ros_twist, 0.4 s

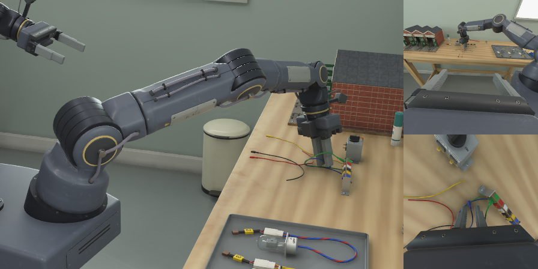R 601 -552 884, -5 -27 -96, -50 -83 26, 18. L 427 92 1121, 16 -93 -34, -99 -15 -3, 110. Camera -887 -840 1504, 86 37 -35, 40 -92 3

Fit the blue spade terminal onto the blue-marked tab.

right_twist: {linear: {x: 0.007, y: -0.005, z: 0.000}, angular: {x: 0.00, y: 0.00, z: 0.00}}
right_gripper: {position: 0.019}
left_twist: {linear: {x: 0.000, y: 0.000, z: 0.000}, angular: {x: 0.00, y: 0.00, z: 0.00}}
left_gripper: {position: 0.110}
